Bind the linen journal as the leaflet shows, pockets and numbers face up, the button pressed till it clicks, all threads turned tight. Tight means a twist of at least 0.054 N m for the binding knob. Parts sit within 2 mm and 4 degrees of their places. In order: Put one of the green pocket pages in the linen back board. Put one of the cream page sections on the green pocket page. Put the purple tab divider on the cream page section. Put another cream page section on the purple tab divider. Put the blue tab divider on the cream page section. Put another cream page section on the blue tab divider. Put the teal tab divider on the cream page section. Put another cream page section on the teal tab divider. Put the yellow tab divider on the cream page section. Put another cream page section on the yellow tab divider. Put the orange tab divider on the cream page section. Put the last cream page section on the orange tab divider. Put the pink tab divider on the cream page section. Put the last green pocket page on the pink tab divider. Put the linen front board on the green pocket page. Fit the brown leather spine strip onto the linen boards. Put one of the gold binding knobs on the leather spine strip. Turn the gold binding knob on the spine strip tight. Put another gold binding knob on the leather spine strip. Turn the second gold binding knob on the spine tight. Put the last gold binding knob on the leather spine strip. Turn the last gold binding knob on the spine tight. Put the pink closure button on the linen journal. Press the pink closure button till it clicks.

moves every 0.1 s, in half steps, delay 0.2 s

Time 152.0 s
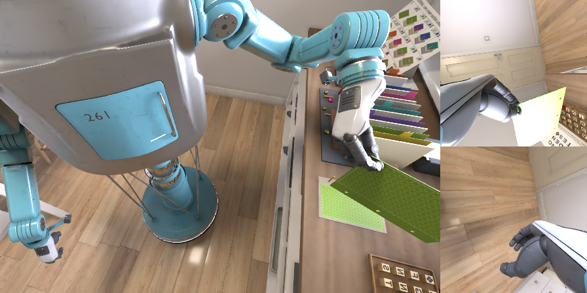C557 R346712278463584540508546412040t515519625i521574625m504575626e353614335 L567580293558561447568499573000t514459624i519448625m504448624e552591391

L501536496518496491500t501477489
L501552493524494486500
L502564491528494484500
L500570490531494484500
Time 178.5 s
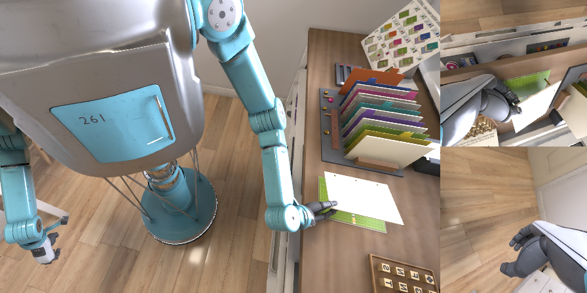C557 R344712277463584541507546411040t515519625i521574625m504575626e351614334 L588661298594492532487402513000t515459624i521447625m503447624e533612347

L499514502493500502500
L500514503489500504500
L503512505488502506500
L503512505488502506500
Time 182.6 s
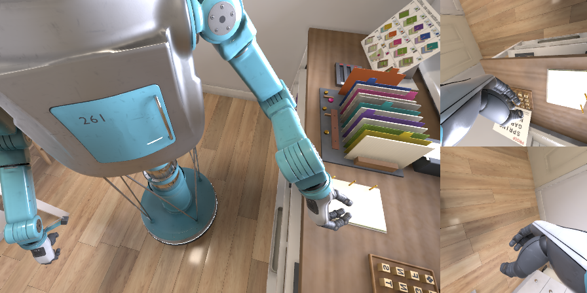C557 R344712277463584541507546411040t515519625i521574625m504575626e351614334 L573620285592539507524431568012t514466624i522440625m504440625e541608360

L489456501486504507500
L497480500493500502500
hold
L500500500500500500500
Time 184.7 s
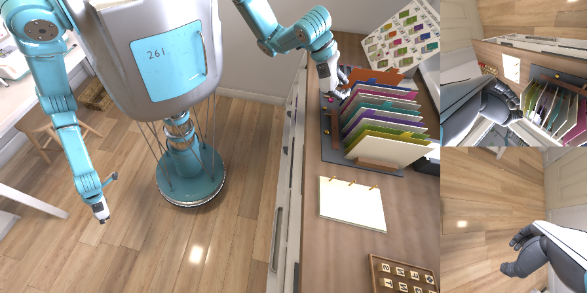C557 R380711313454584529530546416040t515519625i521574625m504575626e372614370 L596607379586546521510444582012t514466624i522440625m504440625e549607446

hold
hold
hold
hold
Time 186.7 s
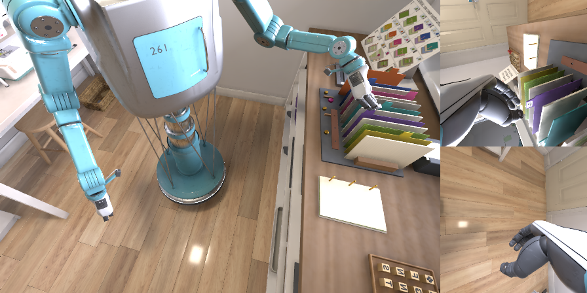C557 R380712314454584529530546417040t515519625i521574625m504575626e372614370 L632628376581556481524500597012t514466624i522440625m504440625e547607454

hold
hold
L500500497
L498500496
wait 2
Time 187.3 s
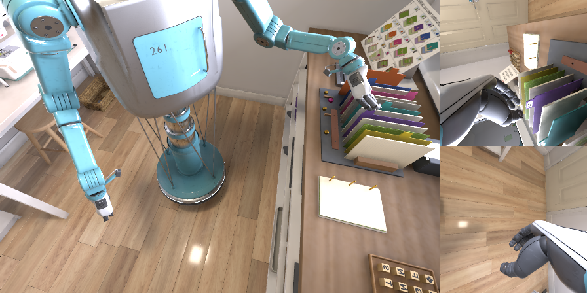C557 R380712314454584529530546417040t515519625i521574625m504575626e372614370 L632628376581556480524500597012t514466624i522440625m504440625e547607454

hold
L502518501
L502536501
L502538501
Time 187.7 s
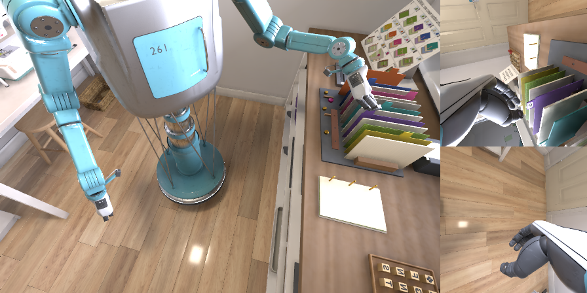C557 R380712314454584529530546417040t515519625i521574625m504575626e372614370 L632629376581556480524500597012t514466624i522440625m504440625e547607454

L502532501
L500528500
L500526500
L500524500
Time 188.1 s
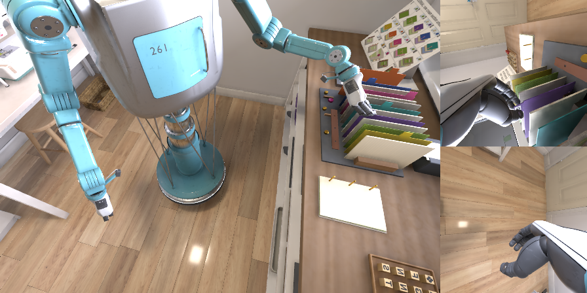C557 R380712314454584529530546417040t515519625i521574625m504575626e372614370 L632636376581556480524500597012t514466624i522440625m504440625e546608453

L500524500m500500501
L498518499i500498501
Li500497501
Lt501501501
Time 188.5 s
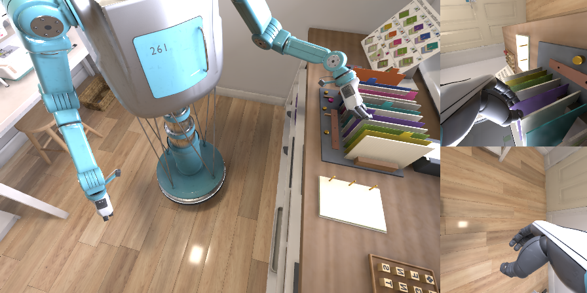C557 R380712314454584529530546417040t515519625i521574625m504575626e372614370 L632641376581556480524500597010t514466624i521442624m504440625e546608453

Lt501499501i500499501m500503500
Lt501496501i500502501m500505500
Lt501494500i500503501m500506500
Lt500494500i500505500m500506500
Lt500494500i500506500m500505500
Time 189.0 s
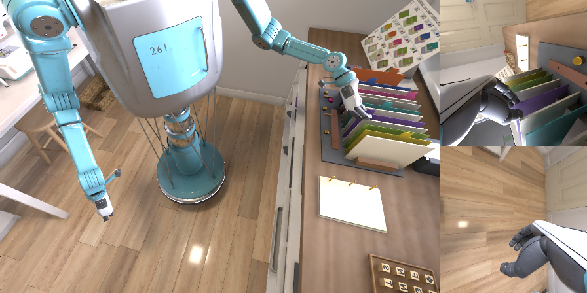C557 R380712314454584529530546417040t515519625i521574625m504575626e372614370 L632641376581556480524500597006t515464625i521443626m504444625e545608453

Lt501493497i500505498m500502498
Lt502486494i499508496m501504497
Lt503480491i499511494m501506496
Lt502481492
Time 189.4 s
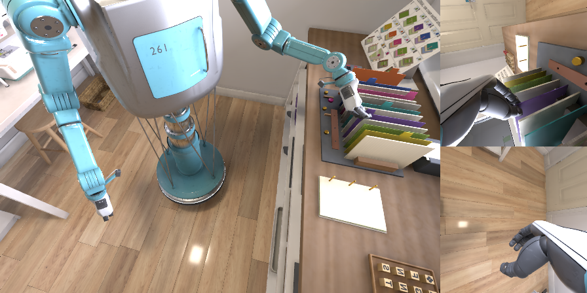C557 R380712314454584529530546417040t515519625i521574625m504575626e372614370 L632641376581556480524500597000t515460625i521447626m504447626e545608453

Li499512495
Lt502481492m500507497
L500488500t502480492
L500468500i499513494e500500500
L500440500t503479491m501507496e506496502
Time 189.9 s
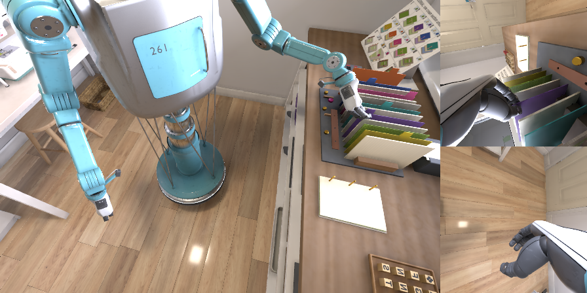C557 R380712314454584529530546417040t515519625i521574625m504575626e372614370 L632641376581556480524500597000t515459624i521448625m504447625e545608453

L500416500m501508496e515490507
L500400500t503478490e522482508
L502392501i498513494e529478506
L500390500e534472502
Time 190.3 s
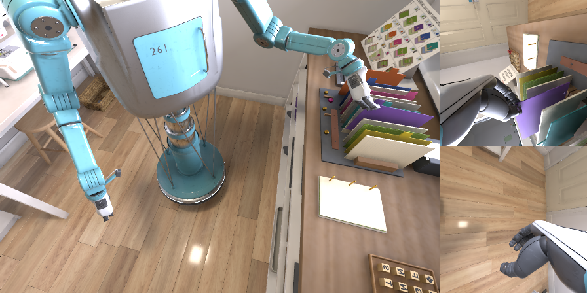C557 R380712314454584529530546417040t515519625i521574625m504575626e372614370 L632626376581556480524500597000t515459624i522448625m504447625e547607454

L501390498t503477489i498514493m500509495e538468500
L498392499e541464497
L494394498503500500500t503476489e541462494
L472414487510498498500
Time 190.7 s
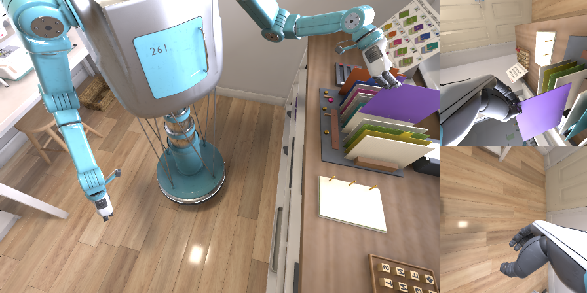C557 R380712314454584529530546417040t515519625i521574625m504575626e372614370 L632603376581556480524500597000t516458624i523448625m504447625e554601455

L433454471521496496500
L405484461528496497500
L398494458529496496500e519492461
L398496458531494494500e520494444
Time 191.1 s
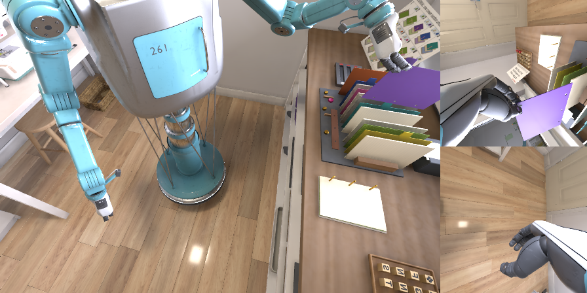C557 R380712314454584529530546417040t515519625i521574625m504575626e372614370 L619588371582556490521486597000t516459624i524449625m503447625e562594452

L398500458531494494500e520494428
L409500462527496496500e514496423
L429500470521498496500
L456500482514498499500
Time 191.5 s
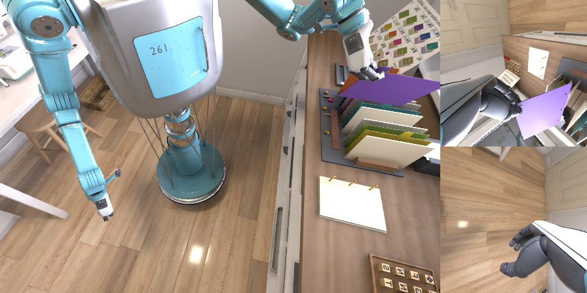C557 R380712314454584529530546417040t515519625i521574625m504575626e372614370 L598587363585553506516464592000t516459624i524449624m503447625e566593438

L481500492
L496500499
hold
hold
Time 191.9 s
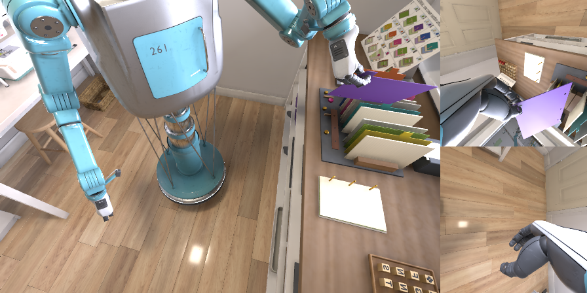C557 R380712314454584529530546417040t515519625i521574625m504575626e372614370 L592587361585552510515459590000t516459624i524449624m503447625e566593431

Li496515493m502510495 B503498498
B510491492
B519483484
B528475476
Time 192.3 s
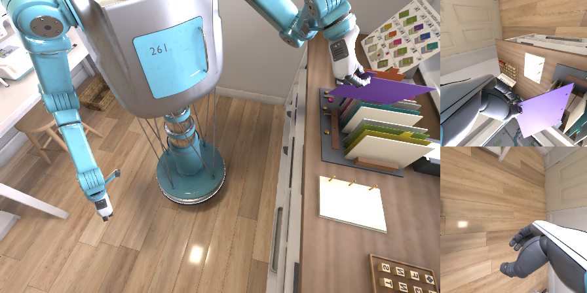C557 R380711313454584529530546416040t515519625i521574625m504575626e372614370 L592587359585552509516459590000t516459624i526450624m505447625e566593430

B535468470
B540462466
B543460463
Lt503475488i493514493 B544459462
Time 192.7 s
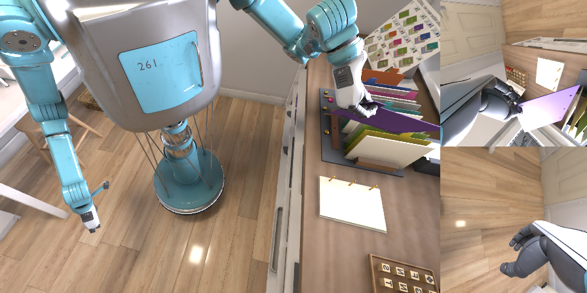C557 R370712301457584533523546414040t515519625i521574625m504575626e368614360 L585587330585552502523459588000t516459624i527451624m506447626e565593407

B542461463
B538465467
Lt506475488i501513494m499509495 B533470472
Li503512495m499507496 B525477478
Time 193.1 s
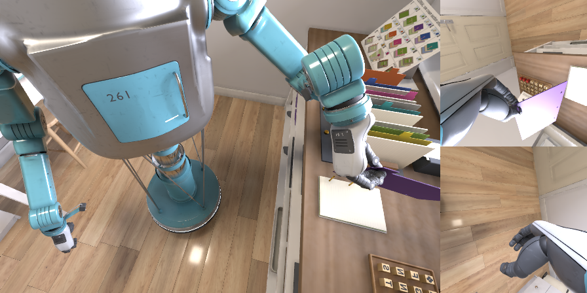C557 R354712285461584538513546412040t515519625i521574625m504575626e359614343 L571587288585552492533458585000t515459624i517448625m505448625e560593367

B516486486
Lt504476489i500515493m501508495 B506494494
hold
hold
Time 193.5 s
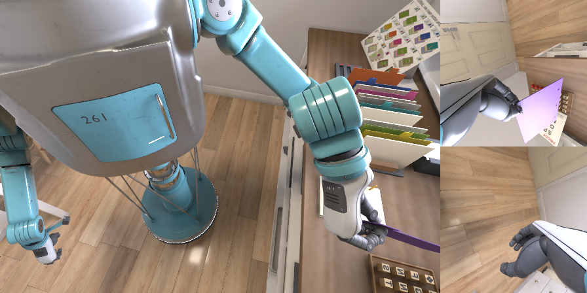C557 R345712277463584541508546412040t515519625i521574625m504575626e352614334 L562587267584552488538458583000t517458624i521447625m504449624e555593343

hold
hold
hold
hold
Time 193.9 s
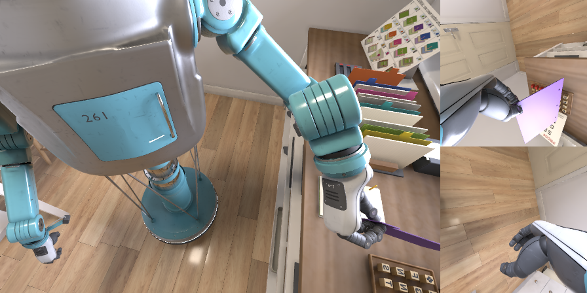C557 R345712278463584540508546412040t515519625i521574625m504575626e352614334 L562587268584552487538459583000t517459624i521448625m505449624e555593343

L504522508508500496500
L509548515519500492500
L512570520526498490500t502476489m500507496
L514584524533498488500
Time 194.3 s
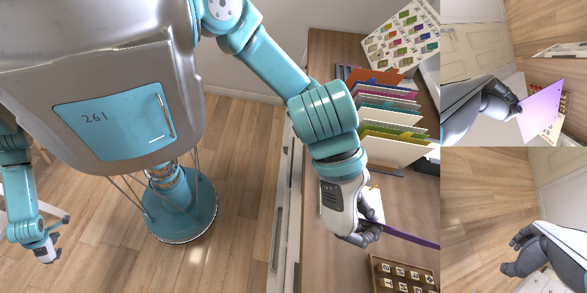C557 R345712278463584540508546412040t515519625i521574625m504575626e352614334 L562590270585551490537454581000t517459624i521448625m505449624e555593344

L514590527536498488500
L517592527534498487500
L517592527534498487500
L515592525534500487500
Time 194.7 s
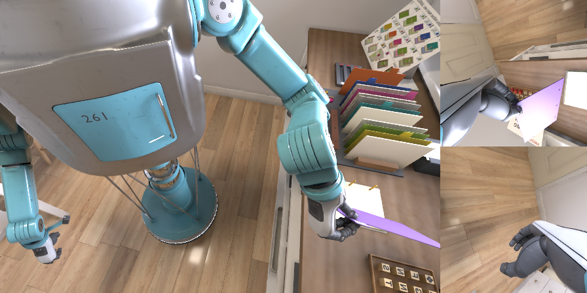C557 R345712278463584540508546412040t515519625i521574625m504575626e352614334 L566611276590543504530431566000t517459624i521448625m505449624e554595350

L514592524536500488500
L514592524536498488500
L515592523534498487500
L516594521533498488500
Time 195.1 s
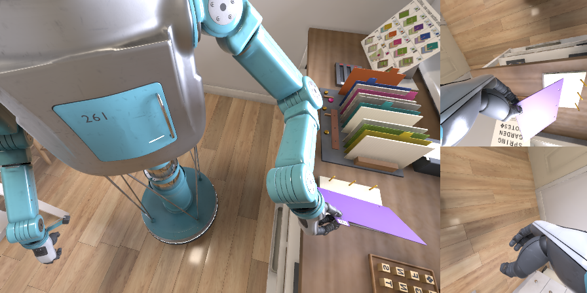C557 R345712278463584540508546412040t515519625i521574625m504575626e352614334 L570628281593533514523415547000t517459624i521448625m505449624e552597350

L516594518533500488500
L515590517533500488500
L511574512528500492500
L506554508521500494500
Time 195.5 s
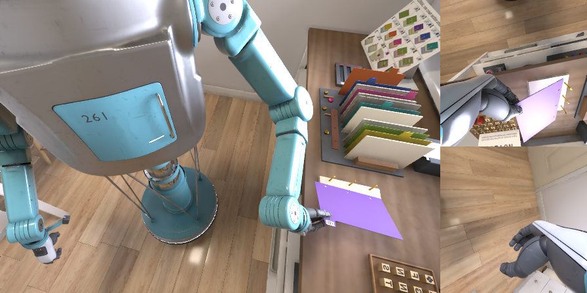C557 R345712278463584540508546412040t515519625i521574625m504575626e352614334 L574650287596517522512403521000t517459624i521448625m505449624e545603345

L503528505
L502508501t501476489
L500500500500500500500
hold
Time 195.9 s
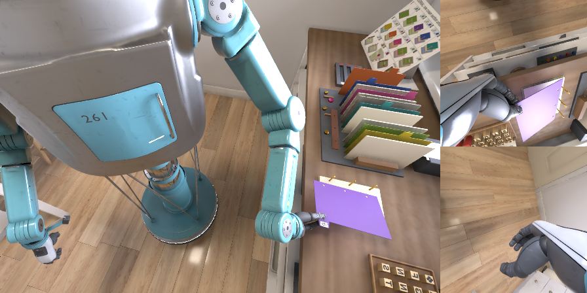C557 R345712278463584540508546412040t515519625i521574625m504575626e352614334 L575658288596512524509401512000t517459624i521448625m505449624e542605341

hold
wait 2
L502500501
hold
hold
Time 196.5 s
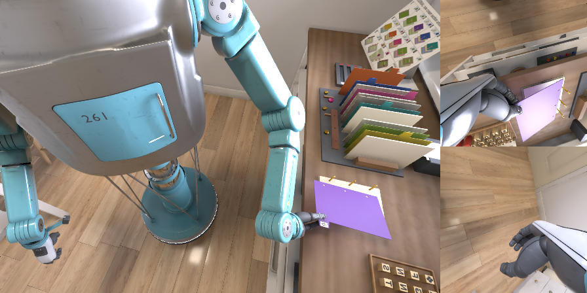C557 R345712278463584540508546412040t515519625i521574625m504575626e352614334 L575658288596512524509401512000t516459624i521448625m505449624e542605341

hold
L515492510500498497500
L530482520501496496500
L541478526501496496500
L543480527501496496500
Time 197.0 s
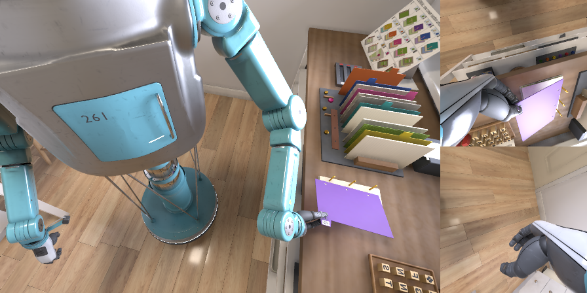C557 R345712278463584540508546412040t515519625i521574625m504575626e352614334 L578656290596510525507401512000t516459624i521448625m505449624e544604343

L541490526
L535504523
L521518515
L509524505
